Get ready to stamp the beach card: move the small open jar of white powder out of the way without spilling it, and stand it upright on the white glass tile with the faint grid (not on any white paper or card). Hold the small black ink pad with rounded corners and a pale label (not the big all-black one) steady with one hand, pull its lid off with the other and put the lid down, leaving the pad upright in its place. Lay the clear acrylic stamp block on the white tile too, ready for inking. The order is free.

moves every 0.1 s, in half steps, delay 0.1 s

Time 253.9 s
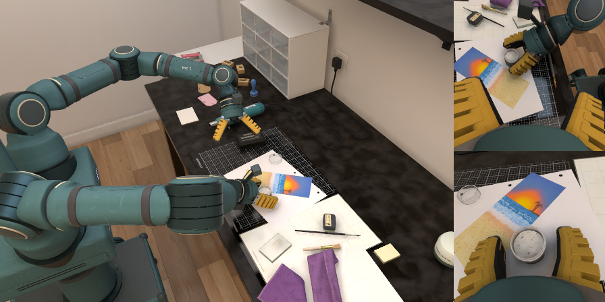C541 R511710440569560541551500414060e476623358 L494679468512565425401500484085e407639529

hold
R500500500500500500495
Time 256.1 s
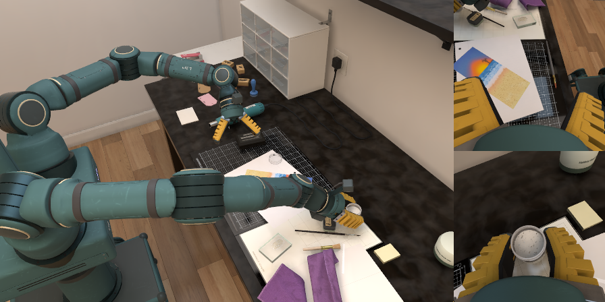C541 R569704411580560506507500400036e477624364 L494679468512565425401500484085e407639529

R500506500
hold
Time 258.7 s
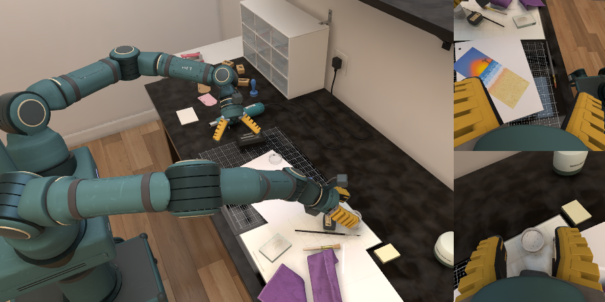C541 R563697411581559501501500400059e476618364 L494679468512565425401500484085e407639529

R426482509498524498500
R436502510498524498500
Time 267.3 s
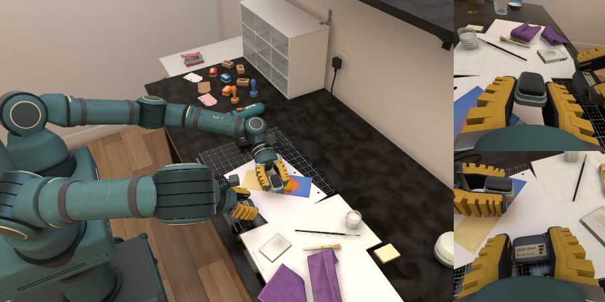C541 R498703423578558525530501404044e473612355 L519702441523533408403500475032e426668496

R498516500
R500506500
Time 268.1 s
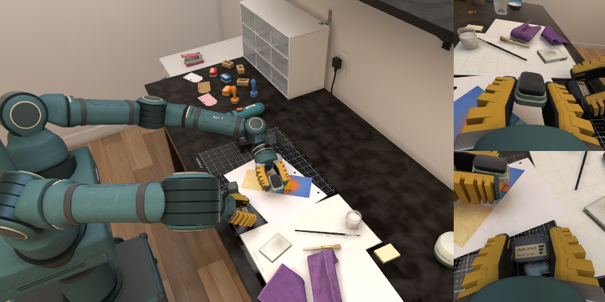C541 R497709423578558524530500405044e475619356 L519702441523533408403500475032e426668496

hold
hold
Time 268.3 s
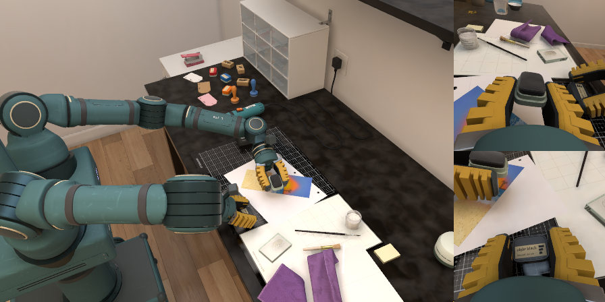C541 R497711423578558524530500405044e475620357 L519702441523533408403500475032e426668496

hold
R500500500
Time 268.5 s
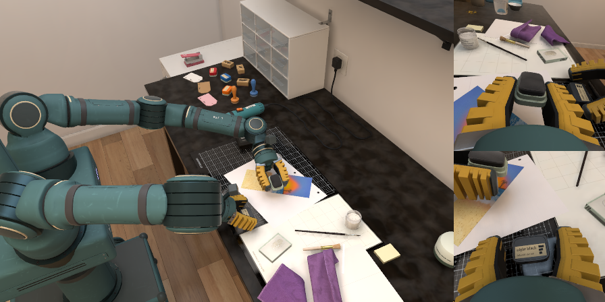C541 R497711423578558524530500405061e475620357 L519702441523533408403500475032e426668496

hold
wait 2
R502480500
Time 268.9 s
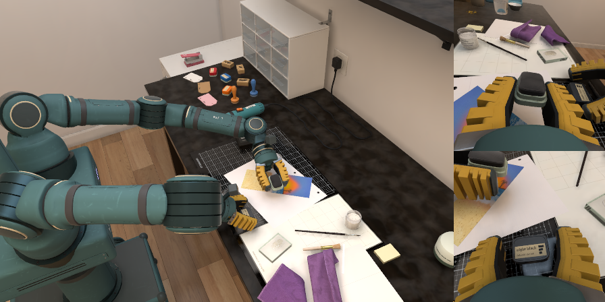C541 R497711423578558524530500405060e475621357 L519702441523533408403500475032e426668496

R508456503504500501500
R525432508510502504500
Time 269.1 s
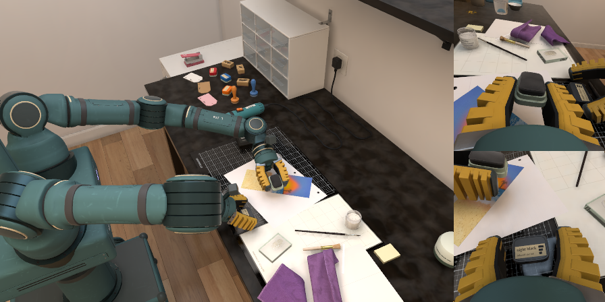C541 R497710423578558524530500404060e475619356 L519702441523533408403500475032e426668496

R544418515515504504500
R563424524523504506500
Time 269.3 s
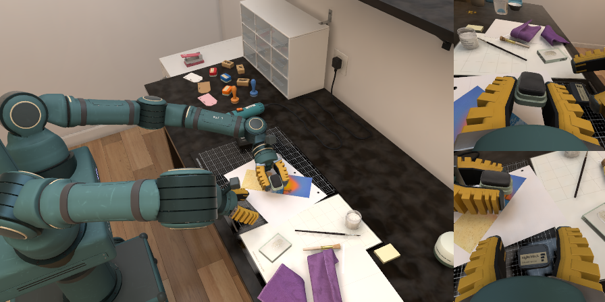C541 R500702424577558526529504404060e473613354 L519702441523533408403500475032e426668496

R576436532529504509500
R577458538529504509500
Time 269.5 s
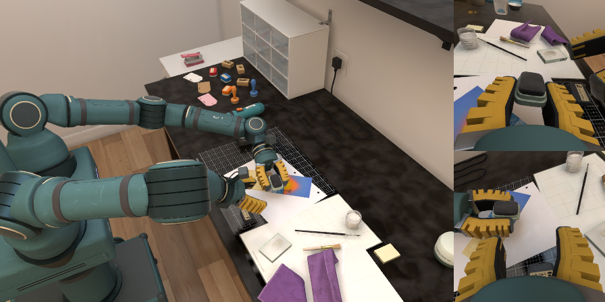C541 R506694427577557529527512405060e471607352 L519702441523533408403500475032e426668496

R566478543527504506500
R540500539517502505500
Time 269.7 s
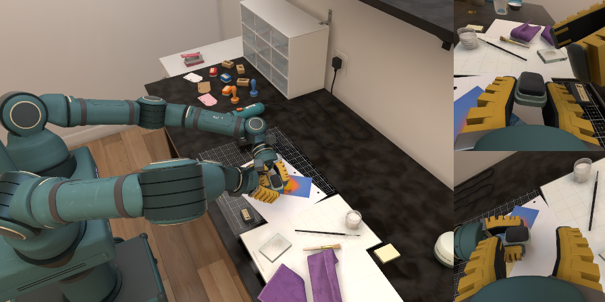C541 R515688431575556534525524406060e471606351 L519702441523533408403500475032e426668496

R520510529510500502500
R504510515
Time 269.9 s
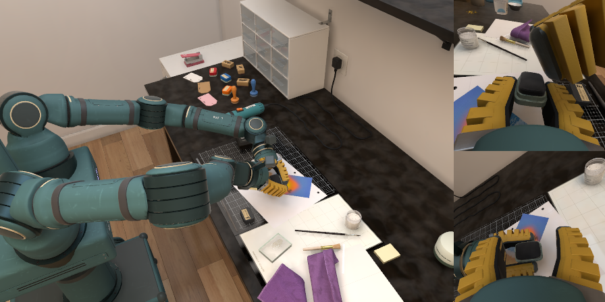C541 R520688435575555537523531408060e472609352 L519702441523533409403500475032e426668496

R499504504
hold
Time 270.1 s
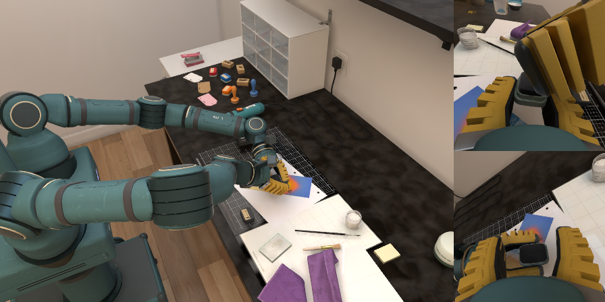C541 R521689437574554539523533409060e472611353 L519702441523533408403500475032e426668496

hold
R499512504
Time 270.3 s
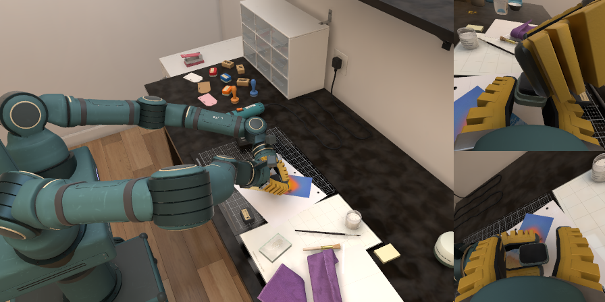C541 R521689437575554539524533409060e473611353 L519702442523533408403500475032e426668496

R499522506
R499526506
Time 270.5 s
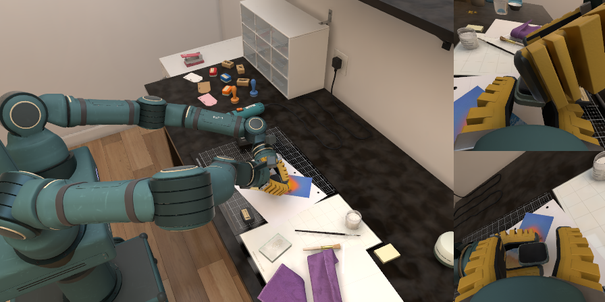C541 R521691438574554539524533409060e473612353 L519702441523533408403500475032e426668496

R497524506
R497518506
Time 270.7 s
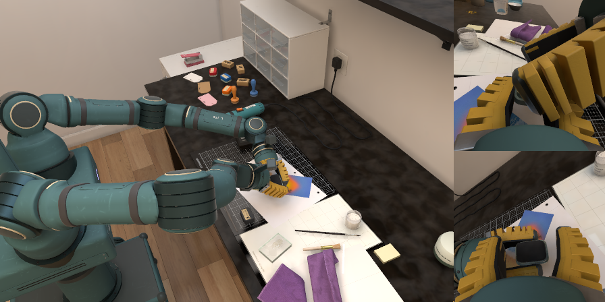C541 R521694438574554539524533409060e474614354 L519702441523533408403500475032e426668496

R499512506e503504509
R500506502
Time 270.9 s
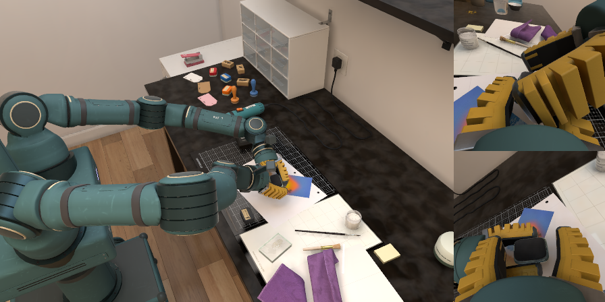C541 R520696439574554539524533409060e474616354 L519702441523533408403500475032e426668496

hold
hold
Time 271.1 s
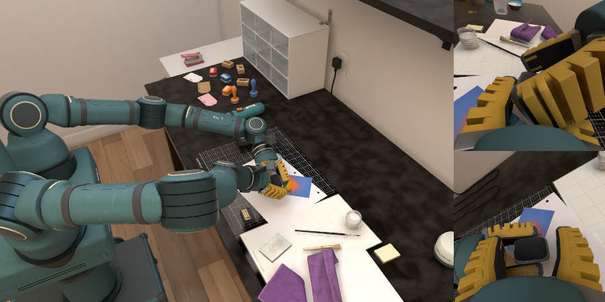C541 R520696439575554539524533409060e474616355 L519702442523533408403500475032e426668496

R500500500500500500472
hold
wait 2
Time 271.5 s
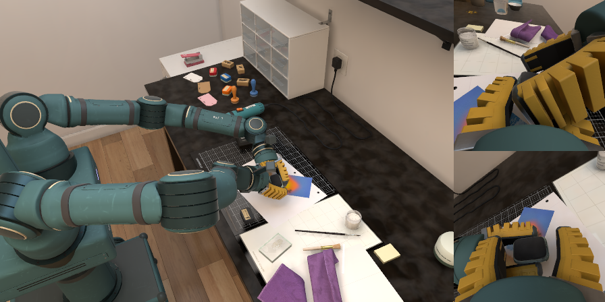C541 R520696439575554539524533409060e474616355 L519702442523533408403500475032e426668496

hold
hold
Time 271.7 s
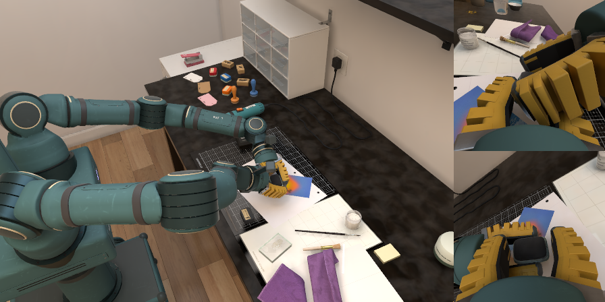C541 R520696439574554539524533409042e474616355 L519702441523533408403500475032e426668496

hold
hold
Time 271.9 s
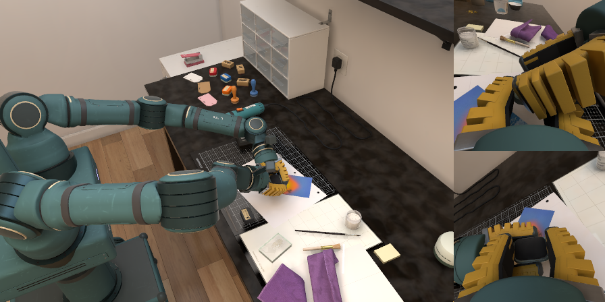C541 R520696439575554539524533409039e474616355 L519702442523533409403500475032e426668496

R500502500500500500495 L500498500500500500524
hold
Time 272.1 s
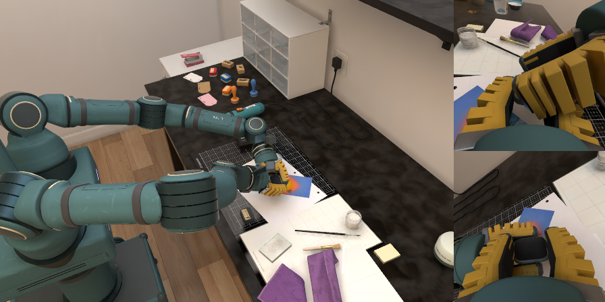C541 R520696439575554539524533409039e474616355 L519702441523533409403500475032e426668496

hold
hold
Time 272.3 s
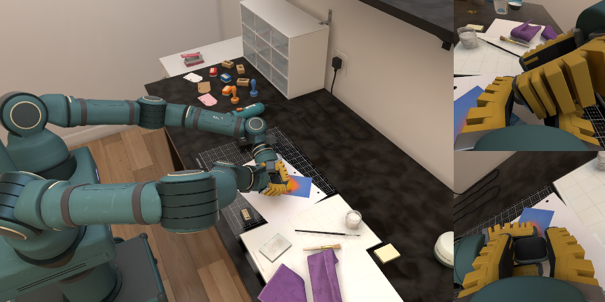C541 R520696439575554539524533409039e474616355 L519702441523533409403500475038e426668496

R502500500
hold
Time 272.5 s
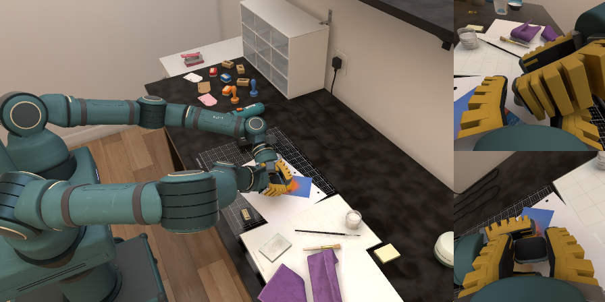C541 R520696439575554539524533409038e474617355 L519702441523533409403500475053e426668496

R505494495498502500500 L496498510
R512484486496504501500 L492492527
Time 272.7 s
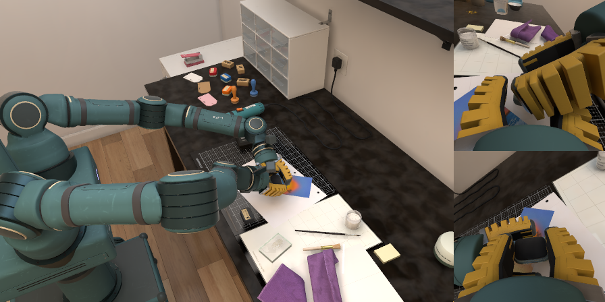C541 R520696439575554539524533409038e474617355 L519702441523533409403500475052e426668496

R526480474492510501500 L486478552
R549484457486518500500 L480464574e477478553
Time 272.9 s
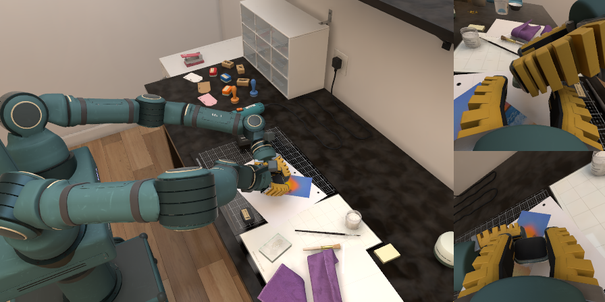C541 R522694437575555536521531407038e474614355 L518700446523533409403500475052e425668498

R565494445482524499500 L479458582500500500512e475472557
R575504437480528499500 L480454578
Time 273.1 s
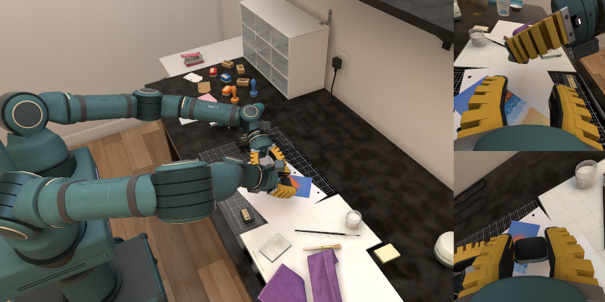C541 R529692432578557527514525404038e473611356 L516696454524533409403500475052e422665504

R579516436478530499500 L484460560500502500535
R579526437476530500500 L492470539
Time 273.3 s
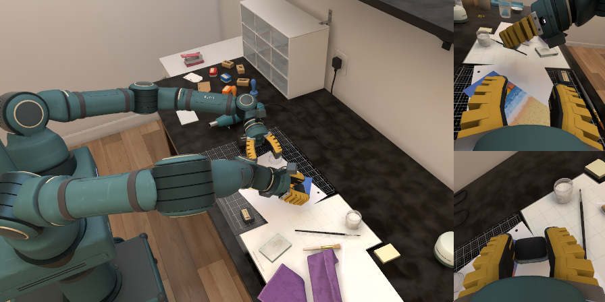C541 R537693424580558513504518402038e473610358 L514691463524533409403501475059e419662510

R572536442478528501500 L495482521
R561544449480524499500 L496494510
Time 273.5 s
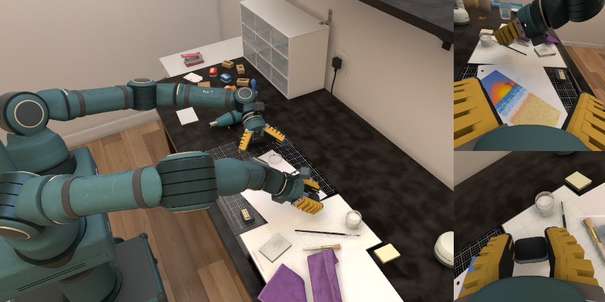C541 R546697418581559499493509401038e474612362 L513688466523533409403501475087e418661513

R544544464486516500500
R523540481492510499500
